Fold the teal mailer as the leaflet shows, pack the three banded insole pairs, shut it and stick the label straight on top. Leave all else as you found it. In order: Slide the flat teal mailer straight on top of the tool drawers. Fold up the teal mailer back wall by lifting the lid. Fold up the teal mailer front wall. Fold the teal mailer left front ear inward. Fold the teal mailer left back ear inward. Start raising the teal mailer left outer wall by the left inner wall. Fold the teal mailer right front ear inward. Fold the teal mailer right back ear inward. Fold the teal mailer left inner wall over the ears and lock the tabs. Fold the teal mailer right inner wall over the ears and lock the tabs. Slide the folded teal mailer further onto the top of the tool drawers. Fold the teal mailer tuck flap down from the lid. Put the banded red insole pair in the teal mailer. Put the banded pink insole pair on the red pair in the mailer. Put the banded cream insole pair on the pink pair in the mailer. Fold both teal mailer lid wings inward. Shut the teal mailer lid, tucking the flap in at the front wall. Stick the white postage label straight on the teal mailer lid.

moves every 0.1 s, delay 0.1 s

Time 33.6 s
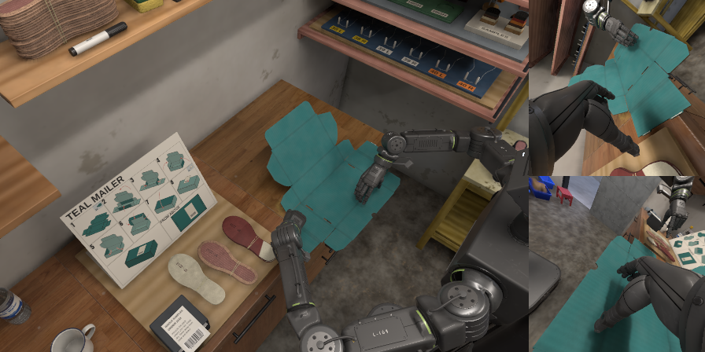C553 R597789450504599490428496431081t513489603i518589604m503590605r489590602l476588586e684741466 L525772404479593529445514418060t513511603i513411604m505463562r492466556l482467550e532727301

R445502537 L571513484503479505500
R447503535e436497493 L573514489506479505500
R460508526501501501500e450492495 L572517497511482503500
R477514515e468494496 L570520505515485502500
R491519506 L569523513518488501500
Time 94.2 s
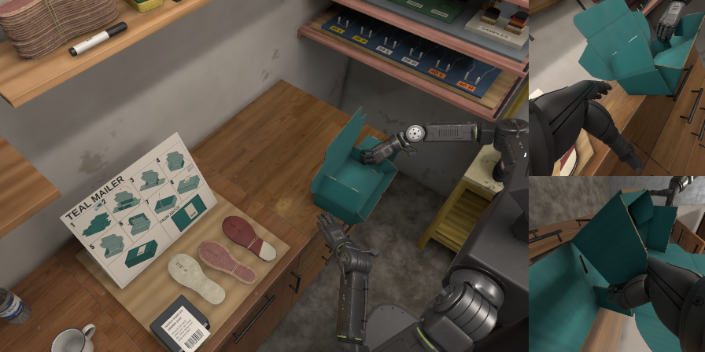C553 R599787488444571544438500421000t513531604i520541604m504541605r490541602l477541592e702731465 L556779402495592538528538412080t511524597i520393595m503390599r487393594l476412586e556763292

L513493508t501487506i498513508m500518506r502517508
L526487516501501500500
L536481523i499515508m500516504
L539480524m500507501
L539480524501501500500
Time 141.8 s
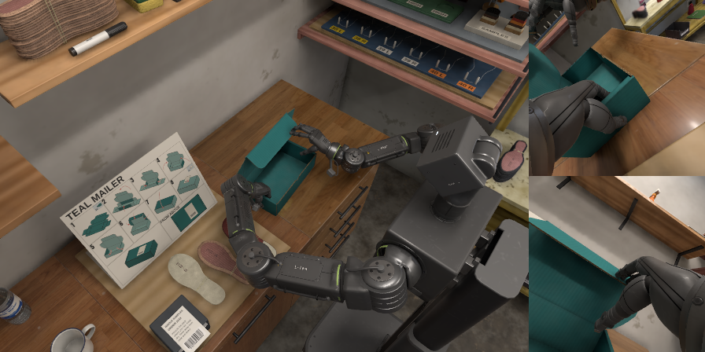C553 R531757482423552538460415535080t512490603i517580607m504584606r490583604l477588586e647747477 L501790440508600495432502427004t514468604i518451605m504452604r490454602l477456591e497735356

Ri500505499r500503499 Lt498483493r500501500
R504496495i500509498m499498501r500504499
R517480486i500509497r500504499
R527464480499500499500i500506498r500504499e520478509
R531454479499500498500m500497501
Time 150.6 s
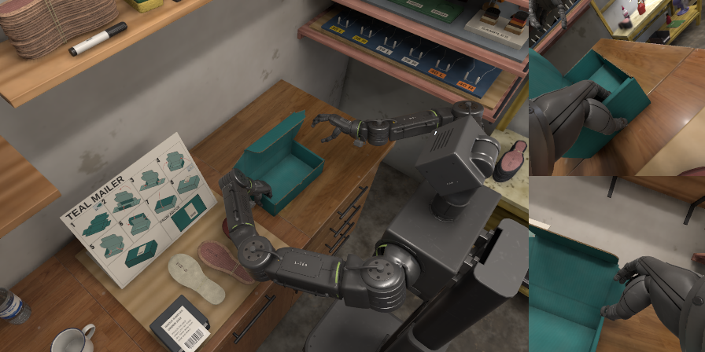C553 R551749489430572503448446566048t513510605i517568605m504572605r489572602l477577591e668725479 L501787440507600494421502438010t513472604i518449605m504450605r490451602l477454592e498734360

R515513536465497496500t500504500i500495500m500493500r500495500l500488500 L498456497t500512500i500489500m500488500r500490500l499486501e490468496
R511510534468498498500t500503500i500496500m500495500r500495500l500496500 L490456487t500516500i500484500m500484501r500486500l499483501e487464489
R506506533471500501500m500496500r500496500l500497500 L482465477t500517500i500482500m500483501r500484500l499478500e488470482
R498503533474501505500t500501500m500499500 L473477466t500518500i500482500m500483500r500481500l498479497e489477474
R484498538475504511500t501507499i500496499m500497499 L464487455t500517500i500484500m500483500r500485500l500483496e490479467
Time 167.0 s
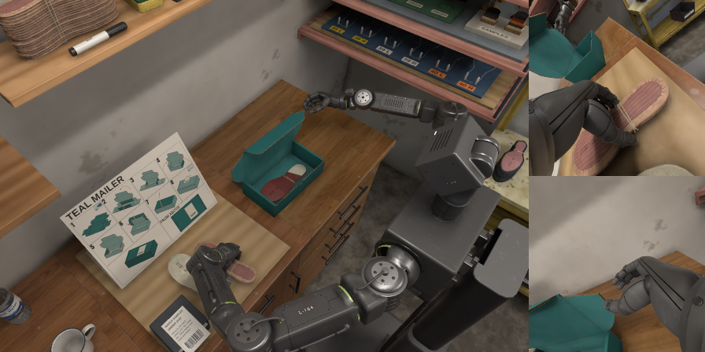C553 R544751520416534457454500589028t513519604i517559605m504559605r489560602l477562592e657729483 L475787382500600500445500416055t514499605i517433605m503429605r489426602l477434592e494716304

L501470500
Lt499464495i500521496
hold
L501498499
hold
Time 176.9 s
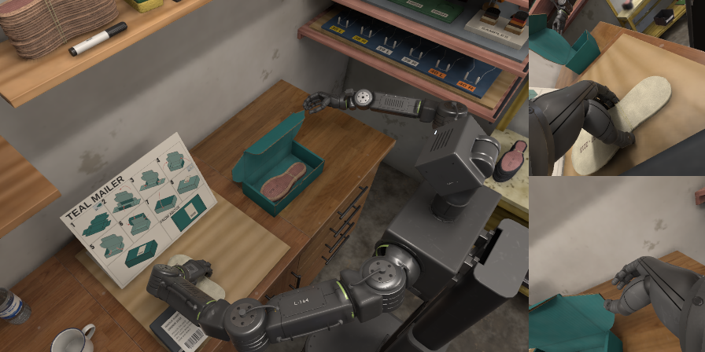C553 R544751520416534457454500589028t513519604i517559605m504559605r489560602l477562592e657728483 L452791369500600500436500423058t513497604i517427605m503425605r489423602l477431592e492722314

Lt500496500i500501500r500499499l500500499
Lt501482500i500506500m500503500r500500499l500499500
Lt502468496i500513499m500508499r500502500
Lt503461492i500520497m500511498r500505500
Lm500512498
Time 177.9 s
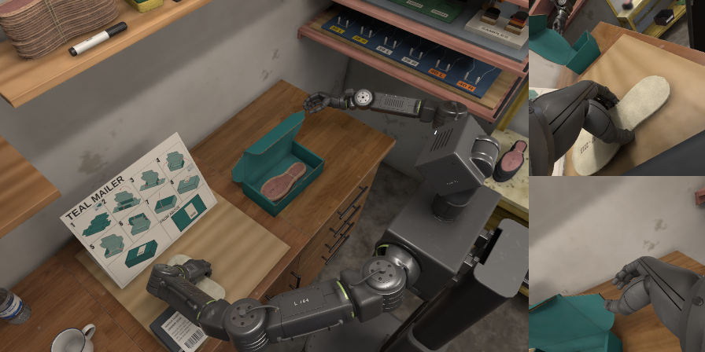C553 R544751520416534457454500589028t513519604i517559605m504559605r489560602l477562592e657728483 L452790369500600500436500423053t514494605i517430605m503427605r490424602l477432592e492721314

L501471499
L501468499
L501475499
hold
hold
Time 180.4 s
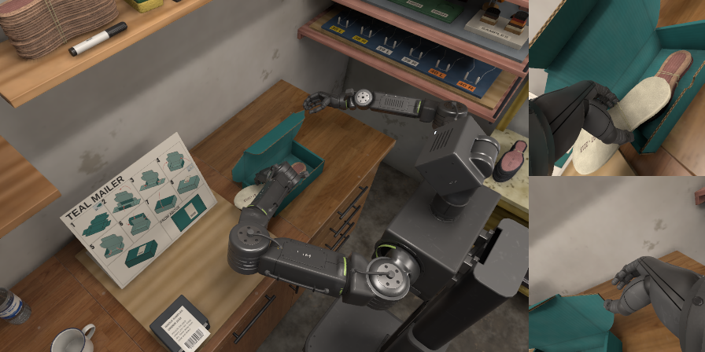C553 R544751521416534457454500589028t513519604i517559605m504559605r489560602l477562592e657728483 L509769445500600499550500413053t513494605i517430605m503426605r489423602l477432592e491705353

L547503562501482500500e542508578
L537514553501486500500
L524526541500489500500
L508537526
L497542515
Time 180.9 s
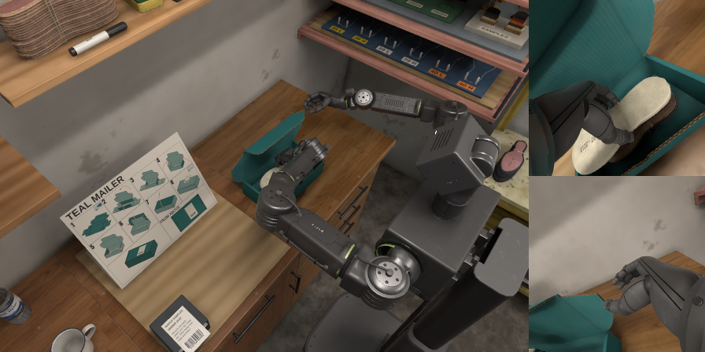C553 R545751521416534457454500589028t513519604i517559605m504559605r489560602l477562592e657728483 L526774469500600500568500426053t513494605i517430605m503426605r489423602l477432592e507710383

L494537506
L495528501
L498516498
L499508498
hold
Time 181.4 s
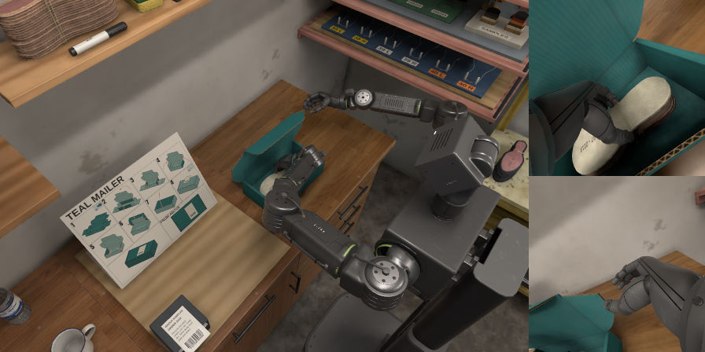C553 R544751521416534457454500589028t513519604i517559605m504559605r489560602l477562592e657728483 L525787472500600500569500427053t513494605i517430605m503426605r489423602l477432592e512720387

hold
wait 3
L500498497
L499498497
hold
hold
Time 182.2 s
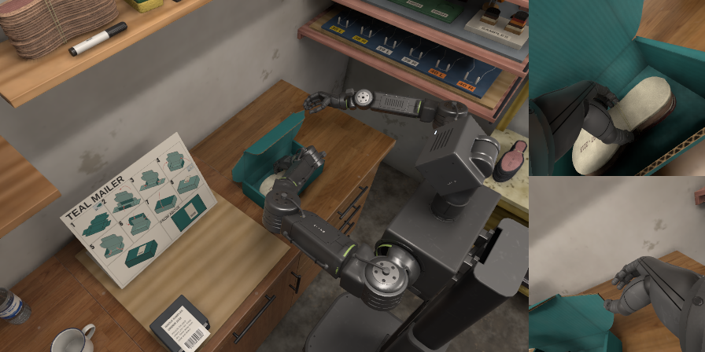C553 R544751521416534457454500589028t513519604i517559605m504559605r489560602l477562592e657728483 L525787472500600500569500427053t513494605i517430605m503426605r489423602l477432592e512720387

hold
L500498498t501471495i500516498m501509499r500504500
L501497498t500490500i500505500m500503500r500501500
L501494498t500501500i500499500m500499500r500499500l500499500e501494502
L501490498t500501500i500499500m500499500r500499500l500498500
L503478496t500501500i500498500m500498500r500498500l500497500
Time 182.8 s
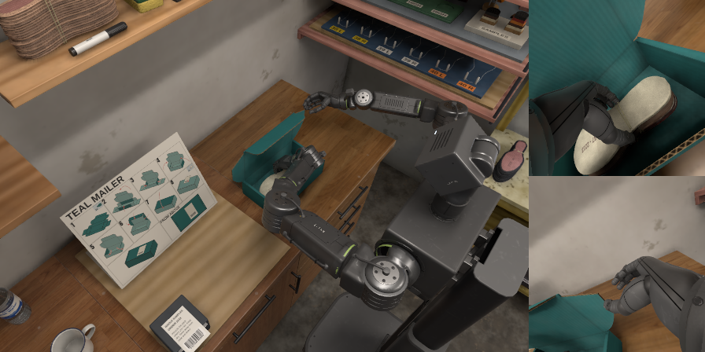C553 R544751521416534457454500589028t513519604i517559605m504559605r489560602l477562592e657728483 L524786471500600500569500427057t513497605i517429605m503425605r489422602l477432592e512720387

L505467494t500501500i500498500m500498500r500497500l500497500
L506459493t500505500i500495500m500495500r500494500l500493499
L506461493t500507499i500492500m500492500r500492500l500490497
L504472495t500505500m500494500r500495500
L502486497500500500500t500501500m500499500r500499500l500495498
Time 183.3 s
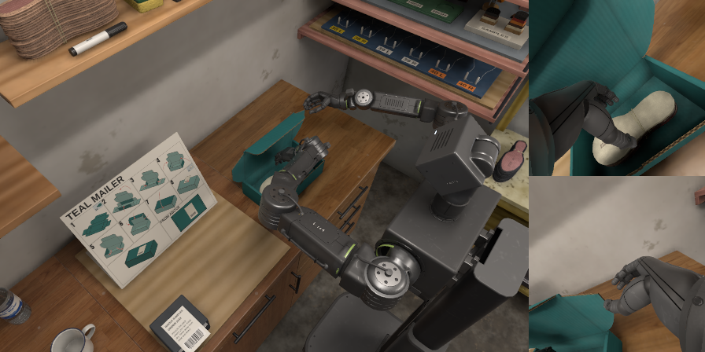C553 R544751520416534457454500589028t513519604i517559605m504559605r489560602l477562592e657728483 L526773470500600500569500427070t513502604i518422605m503418605r489415602l477422590e510712385

Lm500502500r500503500
Lr500504500
Lr500504500
L498499496501500500500t500497500i500503500m500502500l500510503
L489495485506498496500t500492500i500509500m500508500r500507500l500516503e485497483
L476491472512496492500t500488500i500512500m500512500r500512500l500517502e470497460
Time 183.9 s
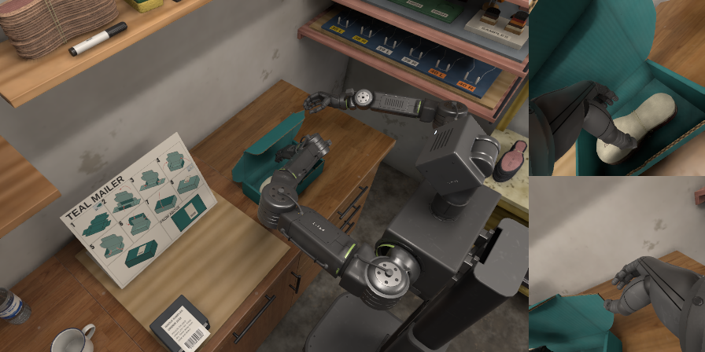C553 R544751521416534457454500589028t513519604i517559605m504559605r489560602l477562592e657728483 L526771469500600500569500427069t513502605i518420605m503420605r489419602l476421590e509711385

L462486457519494487500t500489500i500512500m500512500r500512500l500506500
L453483447523493484500t500489500i500512500m500512500r500512500l500504500
L449481442526493483500t500490500i500505500m500505500r500511500
L449481441527493482500t500497500i500505500m500506500r500505500e474516400
L449481441527492482500t500497500m500504500r500504500e486514399
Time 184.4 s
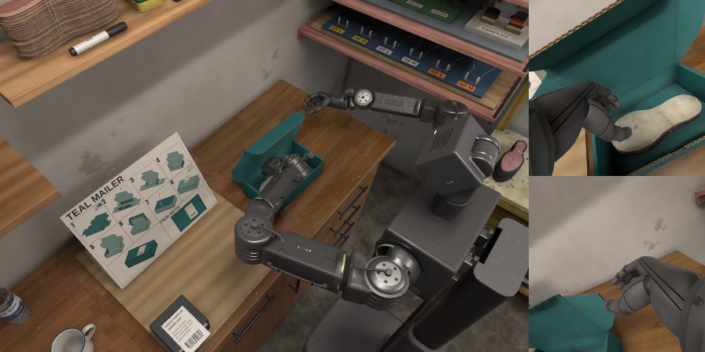C553 R544751520416534457454500589028t513519604i517559605m504559605r489560602l477562592e657728483 L512765454517595526575505434036t513485605i517438605m503436606r489436602l476437592e493712357

L449482443527492482500t500497500m500502500e497511404
L448483448527491482500t501486497i500507499m500504499
L448484457527491481500t500498500i500501500m500501500
L448485479528489481500i500499500
L450487502527487481500
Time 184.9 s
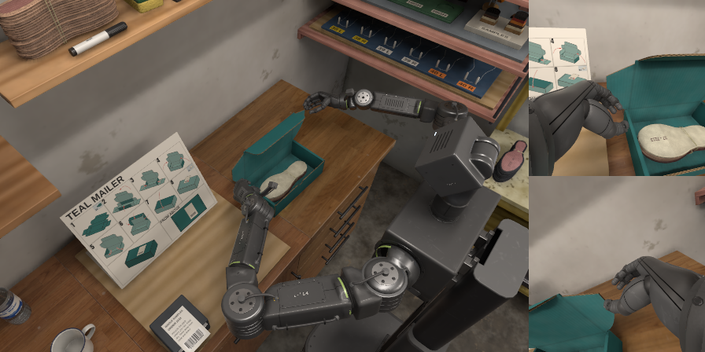C553 R544751520416534457454500589028t513519604i517559605m504559605r489560602l477562592e657728483 L490757433534570563584507446021t513476603i517443605m503441605r489440602l476438592e490718318

L455490519525486483500
L462492524521487485500
L476495517514491490500
L488497508
hold
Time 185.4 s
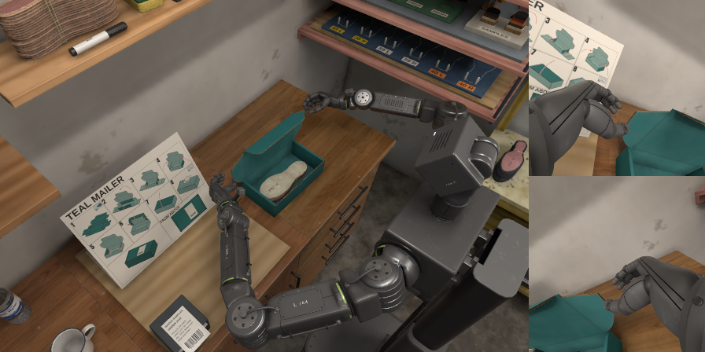C553 R544751521416534457454500589028t513519604i517559605m504559605r489560602l477562592e657728483 L472751439534536587593501463027t513481605i518440605m503441605r489440602l476438592e492730318

hold
hold
hold
hold
L501500500
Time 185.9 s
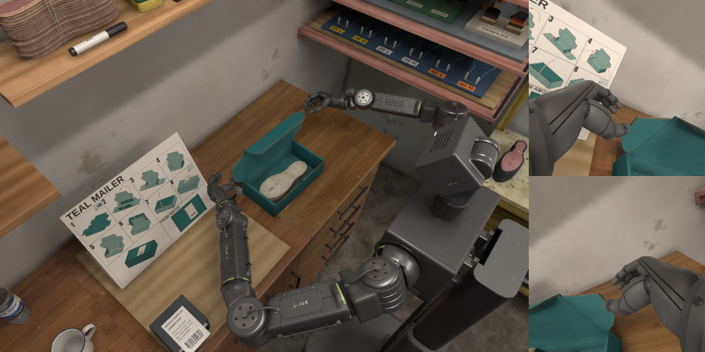C553 R544751520416534457454500589028t513519604i517559605m504559605r489560602l477562592e657728483 L471751439533534588593500465027t513481605i518440605m503441605r489440602l476438592e493731319

L502500500
hold
hold
hold
R495499490500501500500t500503500i500498500m500497500r500497500l500497500 L508499509t500497500i500502500m500503500r500503500l500503500
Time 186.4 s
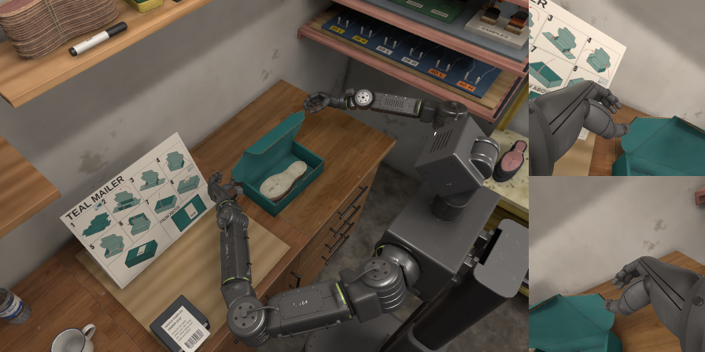C553 R544751520416534457454500589028t513519604i517559605m504559605r489560602l477562592e657728483 L471751440533534588594500465027t513481605i517440605m503441605r489440602l476438592e493732319

R490499482t500505500i500496500m500495500r500495500l500495500 L515499517t500494500i500505500m500506500r500505500l500505500
R486499477t500505500m500495500r500495500l500495500 L519499522r500505500l500505500
R486499479t500504500i500496500m500495500r500495500l500495500 L517499520t500495500i500505500m500506500r500505500l500505500
R490499486t500504500i500496500m500495500r500495500l500495500 L512499513t500495500i500505500m500506500r500505500l500506500e500503514
R495498492t500504500i500496500m500494500r500495500l500495500 Lt500495500i500505500m500506500r500505500l500506500
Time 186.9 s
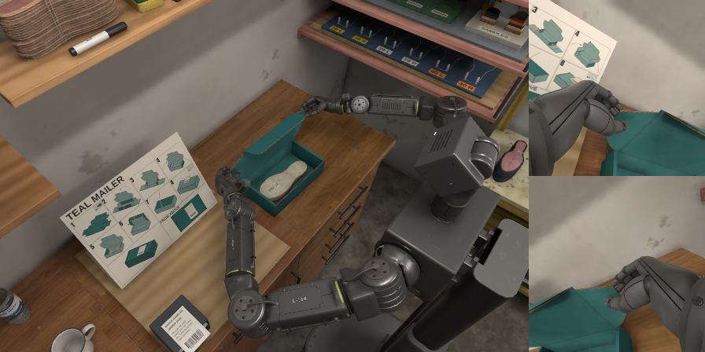C553 R539751514416534458455500589017t513525605i517555605m504553606r489553602l477555592e656724484 L477751447533534588593500465014t513474605i517446605m503448606r489446602l476444592e493735325

R499498496t500504500i500496500m500494500r500495500l500495500 L503499501t500495500i500505500m500506500r500505500l501506500
R500499496t500504500i500496500m500494500r500494500l500495500 L502500500t500495500i500505500m500506500r500505500l501506500
Rt500505500i500496500m500494500r500499500l500495500 Lt500495500i500505500m500506500r500505500l500506500
R499499497t500505500i500496500m500495499l500495500 Lt500499499i500505500m500502499r500506500l500505500
R499499498500501500500t499500500i500495500m500499499l500496500 L501500500t500498499i500505500m500503499r500501500l500504500
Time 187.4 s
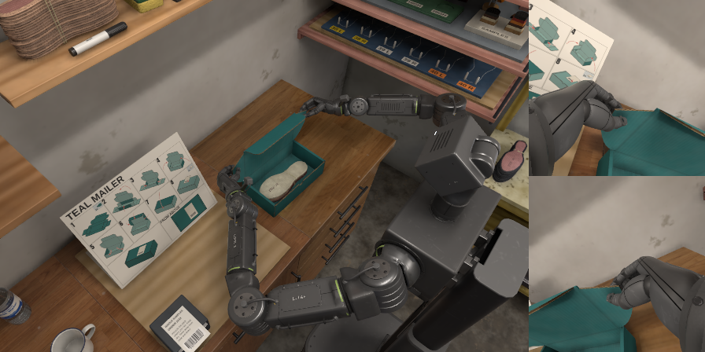C553 R539751513416534458455500589004t513530605i517549605m503545606r489548603l477548592e655722485 L478751448533534588594500465002t513469605i518454606m503455606r489453603l477454592e493735327

Rt500499500i500495500l500497500 Lt501488496i500504498m501504498r500502499l500505500
Ri500495500 Lt502480492i499507496m501506497r501503499
Rt501510497i500497499m500496499r500498499l500497500 L501499499t502475489i499509495m501507496r501504498
Rt502519493i500494496m500495498r500497499 Ll501502499
Rt503525490i499491495m500493497 Lt502478490
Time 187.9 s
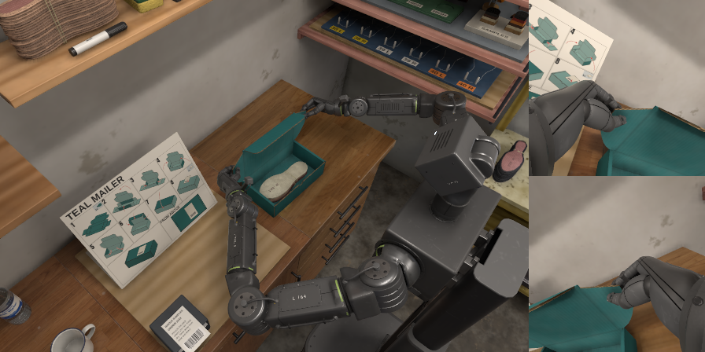C553 R538751513416534458456500590000t513532605i518544605m503545606r489548602l477543592e654721485 L478751449533534588593500464000t513467604i517457605m504456606r490455602l476459592e493735327

Rt503522490i499490495r501498499e501509498 Lm500508496
Rm501492496r501497499l501498499
Re501520496
Rr500498499e501523495
Re501528493
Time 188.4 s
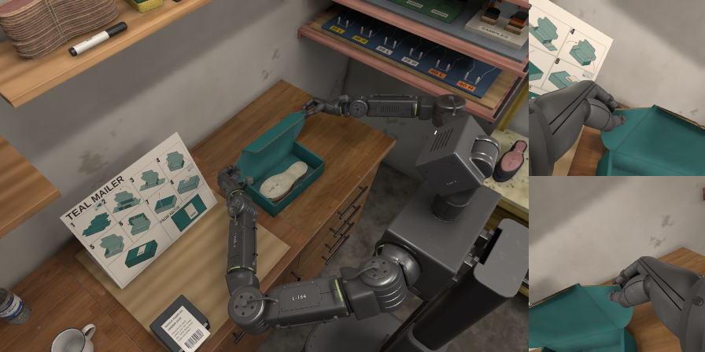C553 R538751512416534458456500590000t513534604i518544605m503545606r490547602l477542592e655723484 L478751449533534588593500464000t513467604i517456605m503456606r490455602l476460592e493735327

R501499498500500501500e500529492
Re498531491
Re496533490
Re493535488
R500498499e490538485
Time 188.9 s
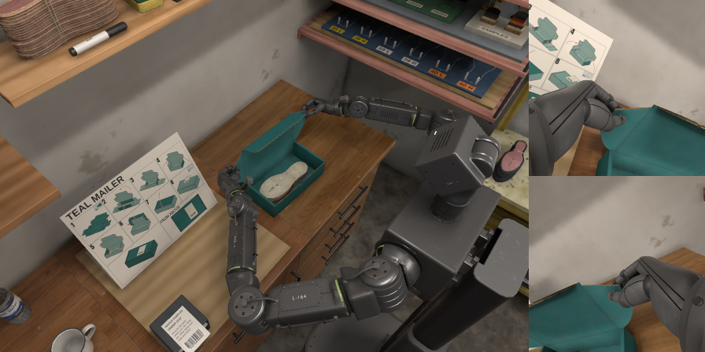C553 R538751512416534458455499589000t513534604i518544605m504545606r490547601l477542592e655735481 L478751449533534588593500464000t513467604i517456605m503456606r490455602l476460592e493735327

Re487540483
R502499498499503500500e488537482 L502500498500498500500
R504500495499510500500e497529484 L505500496500492500500
R506500491500516500500 L508500495500487500500
R507499489500520501500 L510500494500483499500
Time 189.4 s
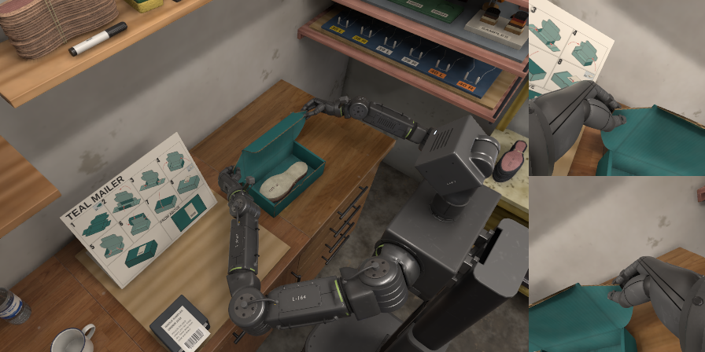C553 R539751512414535463461500592000t513534604i518544605m504545606r490547602l477542592e652750474 L479751448529535589595501469000t513467604i517456605m503456606r490455602l476459592e493736327

R507499489500521501500 L510500495501481499500
R505499489499522501500 L510500496501481499500
R504499488499523501500t502520491m500491495 L511500496501481500500
R504500486499523501500 L513500497501481500500
R504500485500522501500 L516500498501481499500
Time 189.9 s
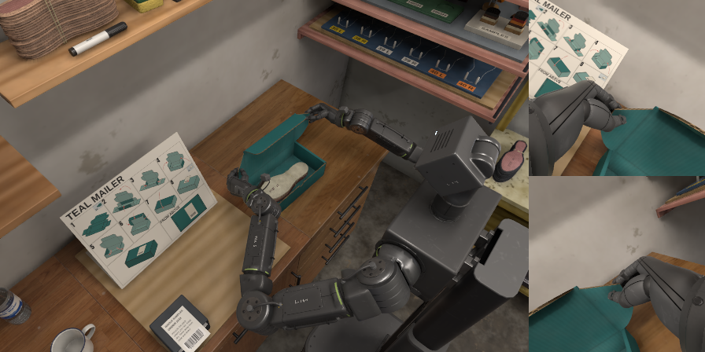C553 R541751508406534492491500600000t512534604i518544605m503545606r489549602l477541591e649765463 L482751446504535594600501495000t513467604i517457605m503456606r490454602l476459592e498746329

R502500482500522500500 L518500499501481499500
R500500480500521500500e469524466 L519500502501483499500t501478490i500508496l503502499
R498500478500520500500 L520500504501484499500e521525530
R495500477500517501500 L520499507501487499500e527530531
R492500477500513501500 L520499508501490500500e536536531
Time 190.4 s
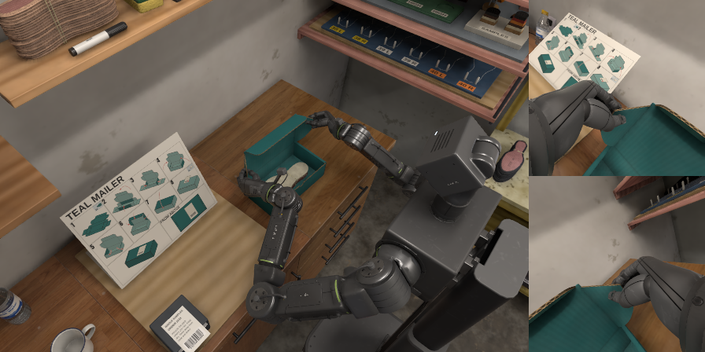C553 R543751503409534522523499597000t512534604i518544605m502545606r489548602l478540591e638777448 L488751446480534592598501521000t513466604i518456605m503456606r490455602l477460591e503755339

R489499478499510501500 L518500510500492500500t501480491i499510496l501499500e540536529
R487499480500507500500t502518492m502489495r500497499l499503501 L516500511500494500500e541532528
R488500482500505500500 L514500510501495500500i499511495r499500500l499499500e537525524
R492501484501502501500i499487494r500499500 L513502506e529519514
R499504486m502492496 L514505500502500500500e524516504
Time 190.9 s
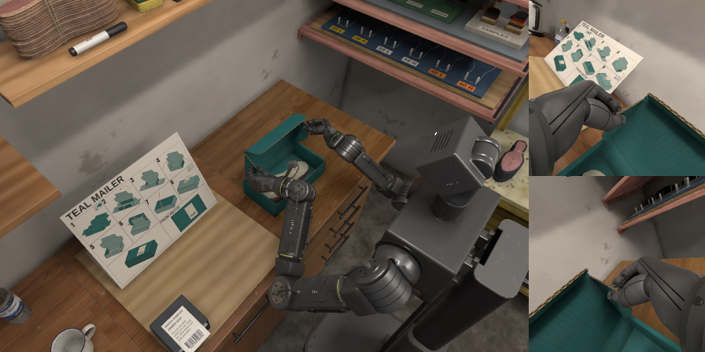C553 R540751496413534535537500593000t514534604i518546605m502544605r489545601l477541591e628781439 L494751449470534589595501532000t513466604i516454605m502455606r489457601l478459591e519769350

R504507484501499503500 L516508495502501500500r501501500e524517495
R508511483501498503500i499489495r500499500 L517512491503502500500e527519490
R510514482501498504500 L518516489504502501500t501481492m502512494r501502499e531520486
R511517483501497504500 L518519488504502501500e530519483
R511519484501497504500 L517521489504502501500
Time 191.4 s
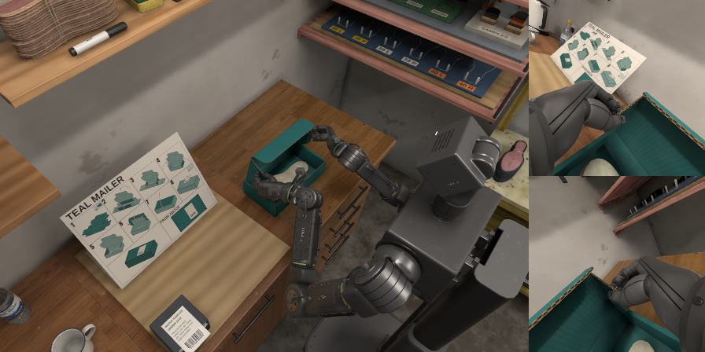C553 R544755491412530537539499592000t514534604i519547605m504546606r489545601l477542591e632784433 L499755445468530590594501533000t513466604i516453605m504453607r490456602l477459591e530776348

R510521486501497503500t500518492i498487495m500489494 L515521490503502500500
R508521488 L513521491503502500500e522511482
R506519490500498502500 L511520493502502500500e524510485
R504516492500498502500 L508517495502502500500t503481492m498514493e520508488
R502513494500498502500 L506514497
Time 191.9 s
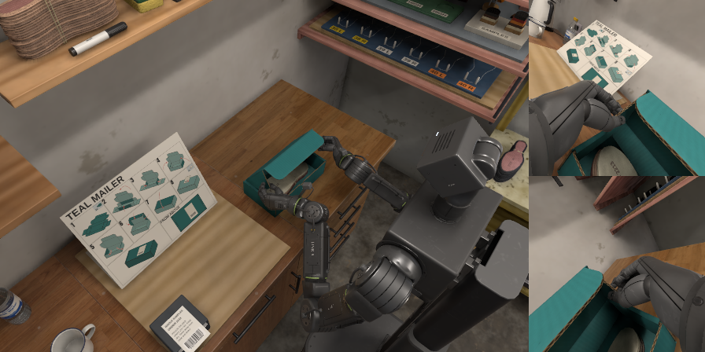C553 R549763486411525537539499592000t513534604i518546605m503546606r489545601l477542591e641785425 L504763440468525591594501533000t511466604i516454605m506453607r490456602l477459591e540782340

L504509499
hold
hold
hold
R493497497 L501497505
R490493497 L502493508
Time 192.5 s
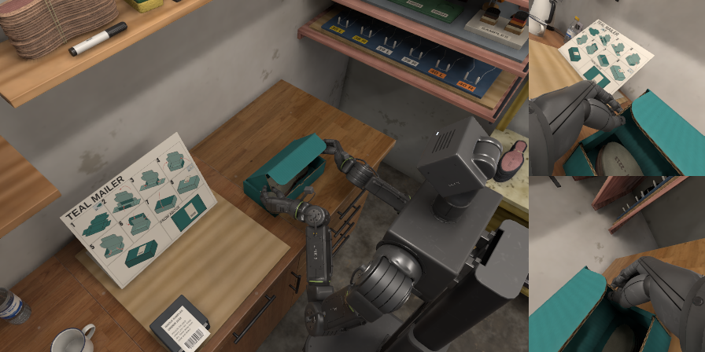C553 R550765486410524537538500592000t512534604i518546605m503546606r489545601l477542591e644785422 L505765439468524592594501533000t511467604i516454605m500454606r490456601l477459591e543783337

R488493495e492499510 L503493510t505480492
R489496494e496498511 L505496509
R494503492i499488495m502489494r500499500e502499507 L507503505
R498508491 L508508501t502480492i501511496r500501500
R501511492 L508511498
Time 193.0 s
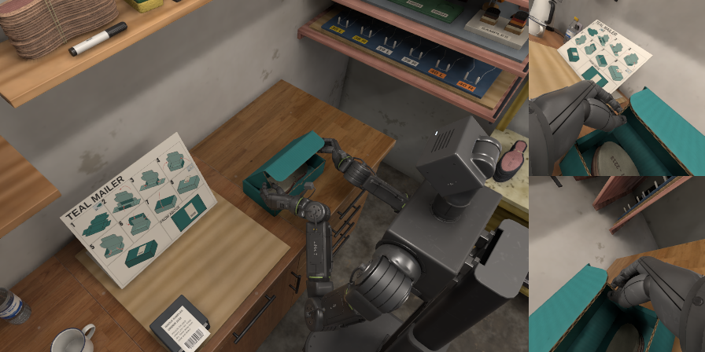C553 R548763485411524538539500592000t514534604i518547606m503546606r489544601l477542591e642785424 L505764441467524591594501534001t514467604i516452605m500454607r490457601l477459591e543783340

R502510493t498517493i498485494 L506511496
R500507495 L505508498t500481492
R499504496 Li498514495
L503502501
Ri501488495r500499500 Lt500482492m504514492r500501500
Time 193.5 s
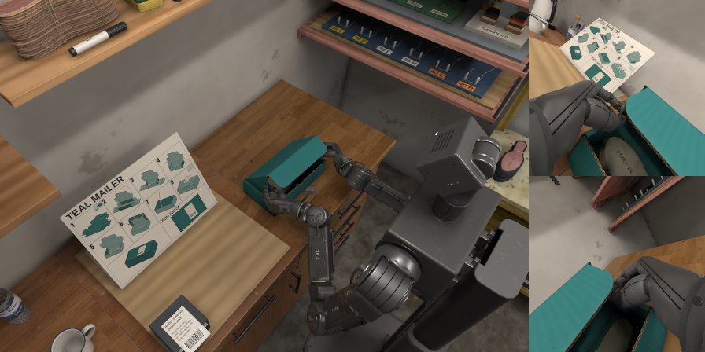C553 R549767484411524538539500592000t514534604i515546605m506547606r489544601l477542591e645785422 L506767440467524591594501533001t513466604i518452606m500453607r490458601l477459591e545784338

hold
Rt500514494i501491496m498490495
Rt500505499i500497499m499497499r500501500
Rt500499500i499500500m500501500
R498500497t500498500i499501500r500502500l500502500
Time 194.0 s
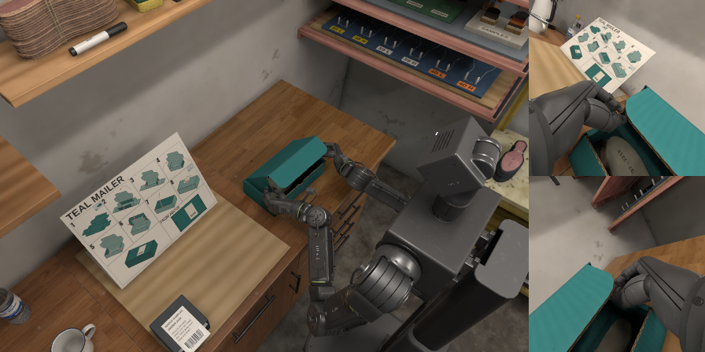C553 R550767484411524538539500592001t513534604i516547605m506547606r489543601l477542591e645785422 L506768439468525591594501533001t514466604i517452606m503453607r490458601l477459591e545784337

Rt500498500i499501500m501502500r500503500l500503500
R499499498t500498500i499501500m501502500r500503500l500503500
R499499498t499494500i499504499m501505499r500507500l500506500
R500499498t499489500i500511499m500507499r500508500l499513501 Lt499482492r500502499
R502499498t499485500i501516498m499510499r500512501l499518501
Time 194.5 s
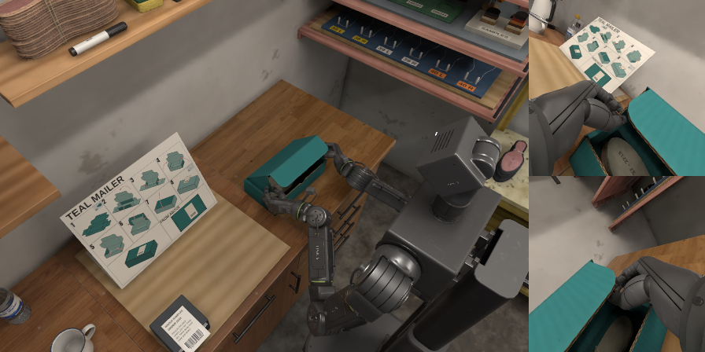C553 R550767484410524536538500593009t513530604i515551606m506551606r489548601l477546591e646785423 L506768440468525591594501533000t514466604i517453606m503453606r490458602l477459591e545784337

R507499494t500482500i502523498m500515500r500515501l500520501
R515498492t500481500i503527497m499514500r500519501l500520499
R530497495t500485500i501514500m499514500r500515501l500515498
R542495503500499499500i500503501m499511499r500513500l501509498e545487505
R538490512501493492500i499497502m498506499e550478532
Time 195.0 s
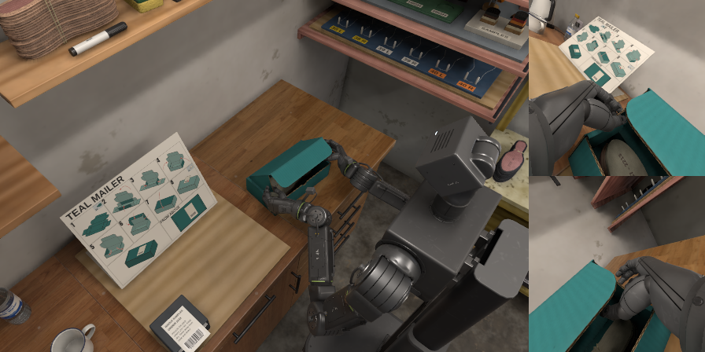C553 R554767482410524536537500593059t513505605i518581603m505572606r489571603l476575592e651785421 L507768440468524592595501532000t513466604i517455605m503455606r489458601l477459591e545784337

R526485517502486484500e545468560
R509482516503480476500i500499501
R499482512503477473500
R493482507503476472500i500499500
R491482504503476472500
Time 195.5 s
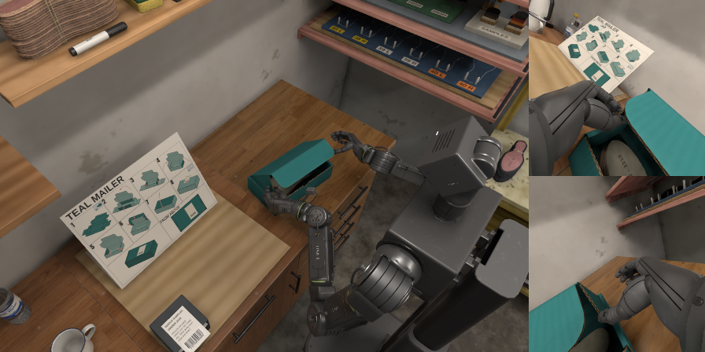C553 R564762487412544519517492598065t512501605i517578605m503578605r489578602l477578591e668771443 L507768440469524592595501532000t513466604i517455605m503455606r489459601l477459591e545784337

R490482503503476472500 Li500510496r501502499
R490483503503476471500
R490483504503476472500
R489483503503476472500e476456540
R489483502503476472500e471456536
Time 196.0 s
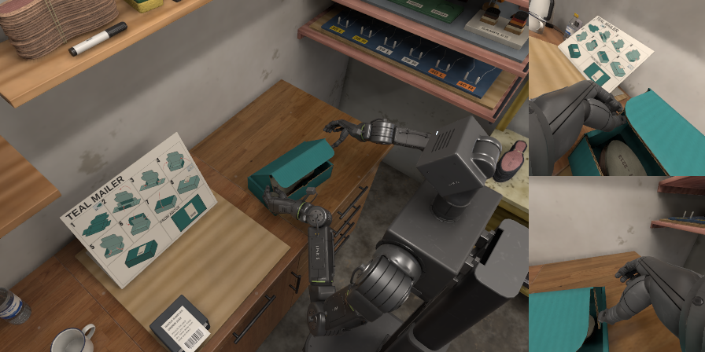C553 R561756488436577494477489597064t512501605i517577605m503578605r489578602l477578591e666750469 L507768440469524592595501532000t513467604i518455605m503455606r490459601l477459591e545784337

R488483502503476472500e467458532
R488483502503476472500e463459528
R486484500503476472500e461449526
R482485495503476473500e460436524
R477485490503478475500e456428519
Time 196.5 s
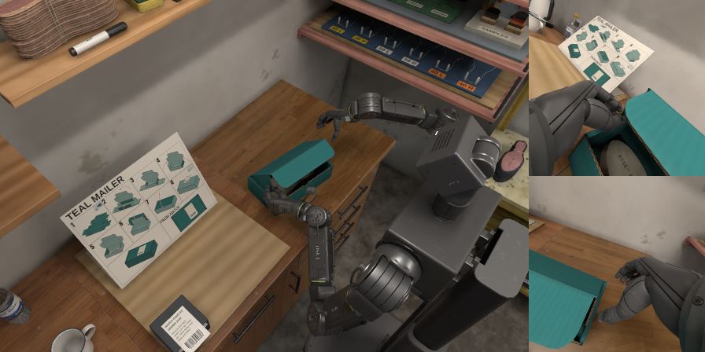C553 R557751489478596481443503582064t512501605i517577605m503578605r489578602l477578591e652732483 L507768440469524592595501532000t513467604i518455605m503455606r490458601l477459591e545784337

R468489477502485482500e450438511 Le498499500
R459494463501492490500e445450504 Le499498500
R457499456501497496500e446462498
R462502459e454470495
R476501473e469481495
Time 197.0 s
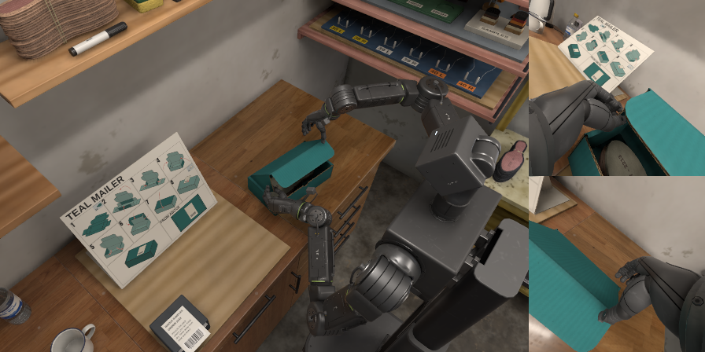C553 R543748479506598481429518569064t512501605i517577605m503578605r489578602l477578591e631707488 L507768440469524592595501532000t513467604i518455605m503455606r490459601l477459591e545784337

R488500486
hold
R500500498
hold
hold
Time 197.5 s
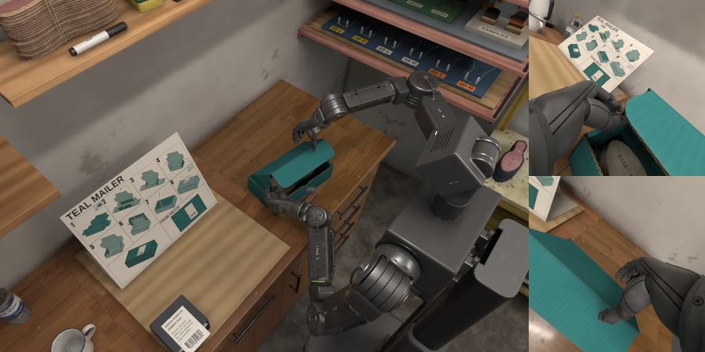C553 R537748473506598482429517569064t512501605i517577605m503578605r489578602l477578591e624702487 L507768440469524592595501532000t513467604i518455605m503456606r490459601l477459591e545784337

R503503498500502500500
R506506498500505501500e503497500
R509509497500507501500e504496500
R509510497500507501500e504495500
R509510496500507500500e503495500
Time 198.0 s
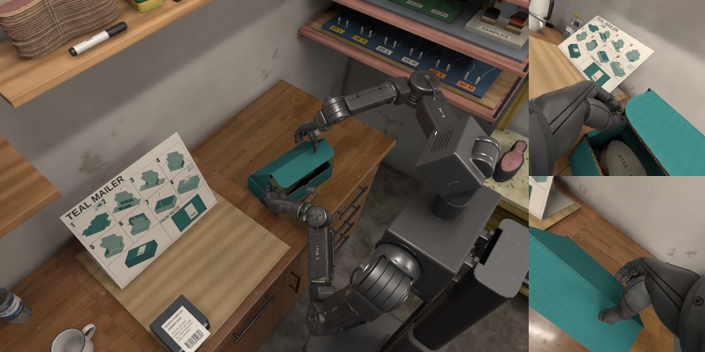C553 R539750472504598481433517572064t512501605i517577605m503578605r489578602l477578591e625702487 L507768440469524592595500532000t513467604i518455605m503456606r490459601l477459591e545784337

R509511496500507500500e503495500
R507507497e502497500
hold
R501501499 Lt500482493m501511494r500503498
hold
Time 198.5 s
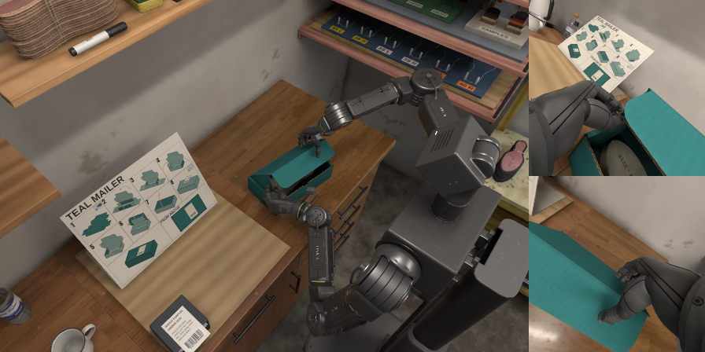C553 R541754471503598481439517577065t513501605i517577605m503578605r489578602l477578591e626700487 L507768440469524592595500532000t513467604i518455605m504456606r490459601l477459591e545784337

hold
Lt500481492r500498501
hold
hold
R500501500t500501500
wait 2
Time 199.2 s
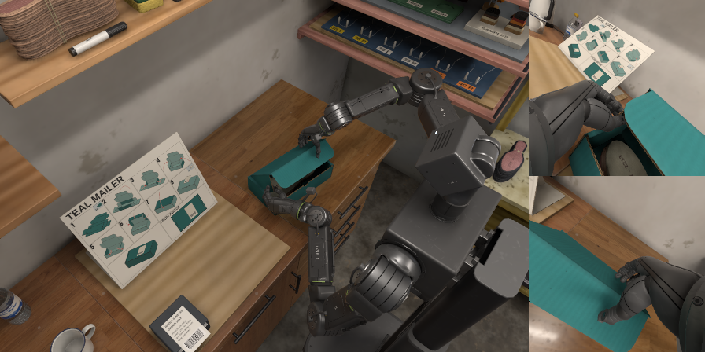C553 R541754472503598481439517577065t513500605i517577605m503578605r489578602l477578591e626700487 L507768440469525592595500532000t514467605i518456605m507456605r490459601l477459591e545784337

hold
Lt501483493i499507497
L500499498t500493498i499503499m498504498
Rt500502500 Lt500501500i500499500m500499500
L500499497t500501500i500499500r500499500l500499500
Rt499502500 Lt500501500i500498500m501498500r500497500l500497500
